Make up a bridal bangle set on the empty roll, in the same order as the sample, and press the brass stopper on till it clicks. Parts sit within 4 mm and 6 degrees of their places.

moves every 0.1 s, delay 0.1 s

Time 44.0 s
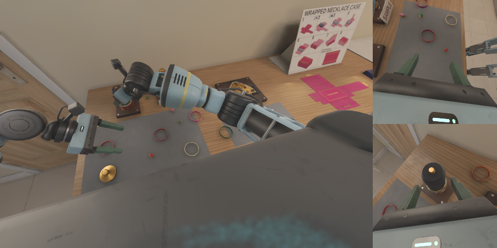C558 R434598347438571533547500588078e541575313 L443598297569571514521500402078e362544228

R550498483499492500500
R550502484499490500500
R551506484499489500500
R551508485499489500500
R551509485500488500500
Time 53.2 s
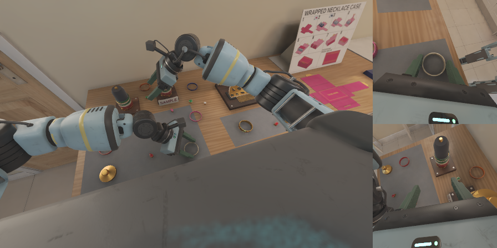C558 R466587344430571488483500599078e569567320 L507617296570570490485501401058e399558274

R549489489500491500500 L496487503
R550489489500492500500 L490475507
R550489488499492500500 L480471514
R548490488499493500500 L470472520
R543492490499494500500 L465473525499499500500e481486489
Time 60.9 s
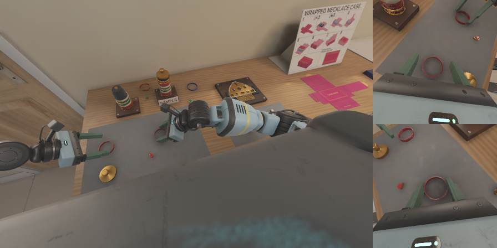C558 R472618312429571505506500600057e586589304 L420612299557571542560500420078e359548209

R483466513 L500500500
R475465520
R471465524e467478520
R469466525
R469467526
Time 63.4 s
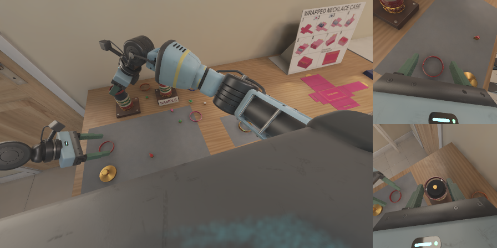C558 R427590350429571504506500600057e534563316 L420614299557571542560499420078e360548210

R500523500 L499511499500500500495
R499515500 L499507500
R500507500 L500504500
hold
hold
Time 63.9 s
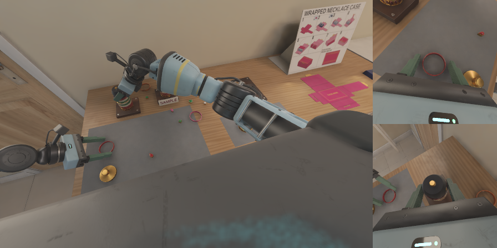C558 R427598350429571504506500600057e534567314 L419618299557570542560499420070e360549210

R500501500500500500521 L500500500500500500481
hold
hold
hold
R502498500 L500498500
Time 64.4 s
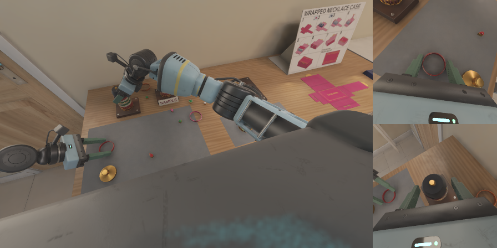C558 R427598350429571504506500600078e534567314 L419618299557571542560499420058e360549210

R513490499 L500487503500500500490
R526482498 L501474508
R538481497 L504467518
R546486494 L506465528
R550493492499499500500 L507465534
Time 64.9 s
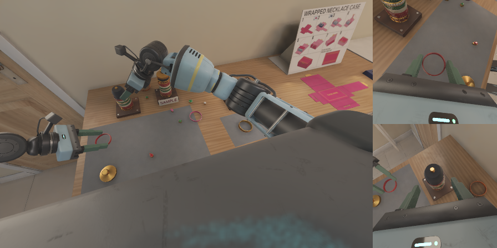C558 R440591349429570505506499600078e545568318 L420606304557570542560499420058e360547212

R552499491 L507466536e504490532
R552503490499498500500 L507467537
R552506489 L507467537
R551507489 L507470538
R551508489 L507474540
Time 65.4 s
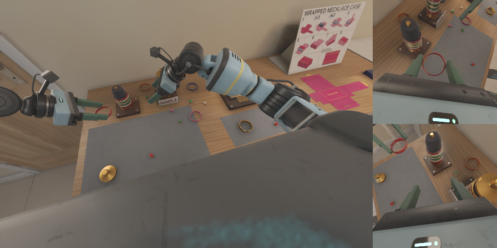C558 R468591343429571504505500600078e574572317 L424588324558570542559499420058e362543229

R551509489500498500500 L507481543501499501500
R551509489 L508489545
R551510490499498500500 L507497541
R551510490 L505503533500500500500
R551509489 L503504521e512500518
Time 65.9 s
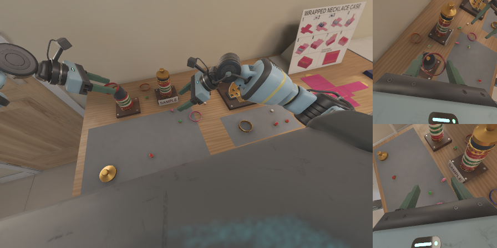C558 R497596337429570502502500600078e601573307 L428581347557571542560499420058e371542249

R550509489500499500500 L501502510
R550510489500498500500 L500500503
R551510489 L500502501
R550510489
R550511489499499500500
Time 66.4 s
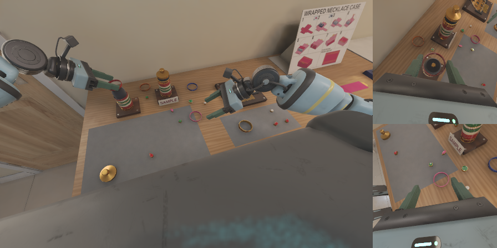C558 R525601331429571501500499600078e625565290 L429582351557571542560500420058e375542254

R550512489
R551512490500499500500
R551513490
R549515489500499499500
R542516490
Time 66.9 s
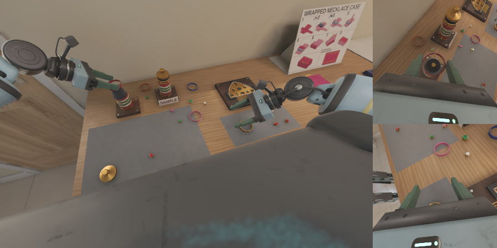C558 R552607325429571499499500600078e640545274 L429582351557571542560500420058e375542255

R533515493500499500500 L500500500
R520511496
R508506498
R502503499
R500502499
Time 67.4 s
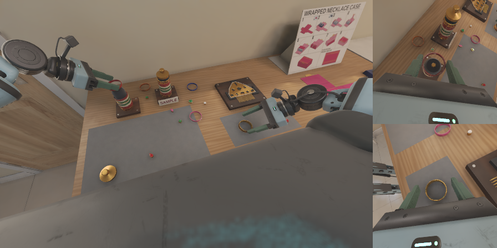C558 R565613322429571498498500600078e642535269 L429582351557571542560499420058e375542254

hold
hold
hold
L500506500
L501513499
L501517499
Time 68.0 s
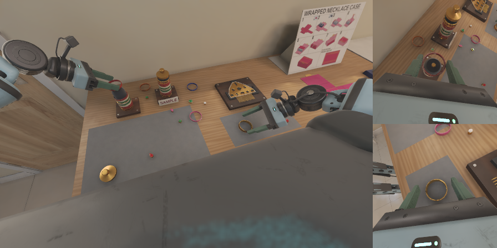C558 R565613322429571498498500600078e642536269 L429583351557571542560500420058e375542255

R500501501500500500497 L500518500
R501508500 L500519500
R501515499500499500493 L500518500
R501512499 L500512500
R501505500 L500505500
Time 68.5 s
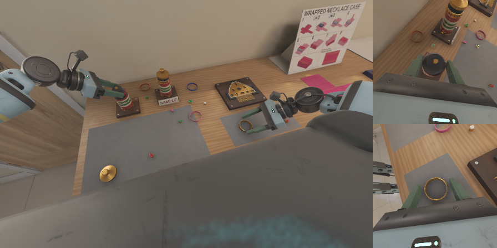C558 R565617322429571498497500600070e642538270 L429593351557571542560499420058e375547255

R500501500
L500501500
hold
R500500500500500500481 L500500500500500500520
hold
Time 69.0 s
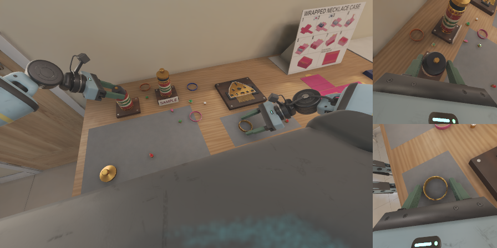C558 R565618322429571498497500600070e642539270 L429594351557571542560500420058e375548255

hold
hold
R499498500 L498499499
R493488502 L490491492
R483477504500500500490 L482483482500501501497
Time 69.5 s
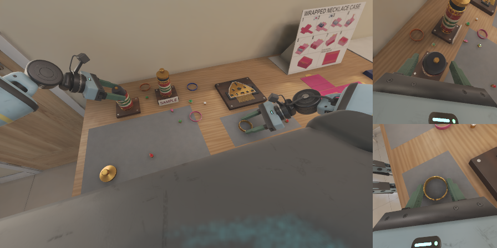C558 R565618321429571498497500600058e642539270 L429594351557571542560500420078e375548254

R468474506 L483486466498506503500e483487475
R455477507 L490494454496511505496e484488474
R450480509 L497501454495514507500
R450481510e483538525 L502504458495515508496
R449482510e477536530 L504507461496516509500
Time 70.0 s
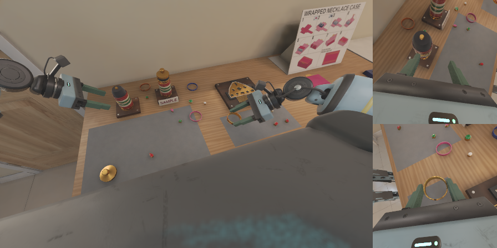C558 R546606325430571498496500600057e639549275 L422589333556576531548500413071e367543242

R448482509 L503507463496517509497
R449482508 L503507465496517509500
R449483508500500500500 L503508466497516510496
R450482509 L503507467498516510500
R449483508 L503507467498516510496
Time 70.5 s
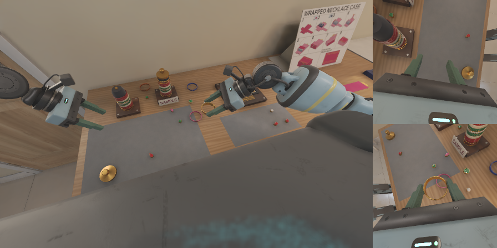C558 R518596330430571498497500600057e623567293 L424593312548587510519500402060e365541237

R449484509 L503508467499516510500e498494495
R449485509 L504509467500516509497e497494493
R449485509 L504510466500516509500
R449487509 L503511465500516510496
R448489510 L503512464502516510500
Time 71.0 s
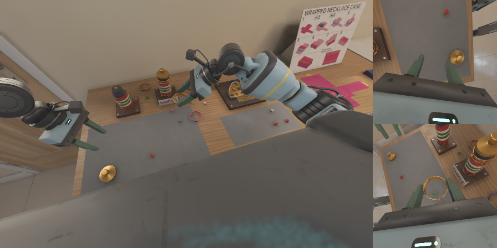C558 R490588336429571498497500600057e597572310 L426597294532595497489500401053e364539233

R448491510 L504514462502515509497
R448493510501500500500 L503516464502513508500
R448494511 L503517470502511506500
R447497512 L502512482501507504500
R447498512 L501507493
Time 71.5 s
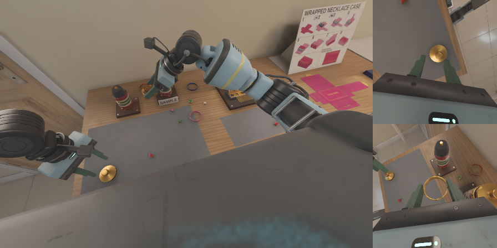C558 R464583341430571498497500600057e568569319 L428605276515599494465500406046e362541228

R448500512 L500504498500501500500
R449501513
R455502511
R464501509
R478501507
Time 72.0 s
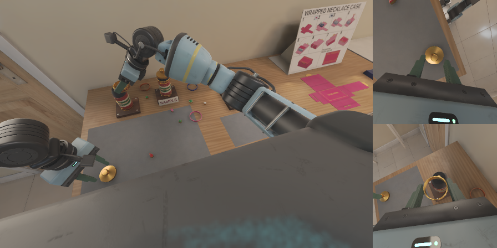C558 R433583348430571497496500600057e539562318 L428608272513599494460500408046e362542227

R490501504
R497501503
hold
hold
hold
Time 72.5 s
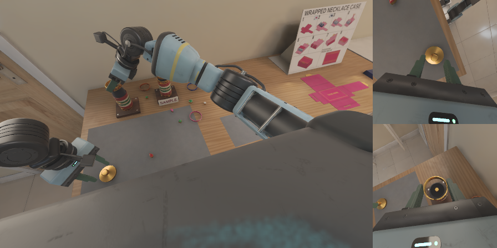C558 R426583350429571498497500600057e532559316 L428608272513599494460500408046e362542227

R500500500
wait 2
R501508501 L501508500
R501517501 L502515500500500500497e502503505
R501522501 L502517499
R501521501 L501515500500500500495
R500514500 L500510500
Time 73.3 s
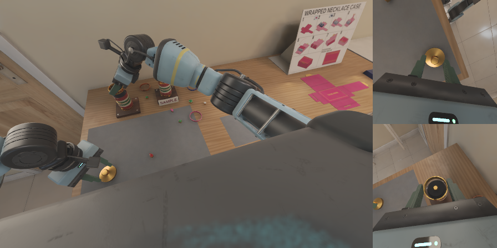C558 R427589350429571498497500600057e532562315 L429613272513599494460500408043e362543229

R500506500 L500504500
R500501500
hold
R500500500500500500521 L500500500500500500462
hold
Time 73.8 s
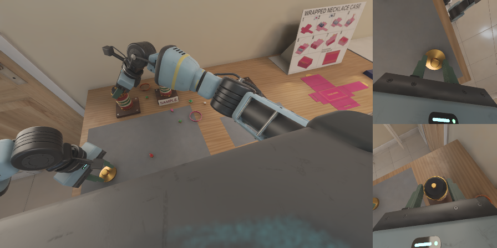C558 R427593350429571498497500600057e532564314 L429616272513599494460500408038e362544229

hold
hold
R502499500 L500498501
R511492500 L499489506
R523485500 L498479513
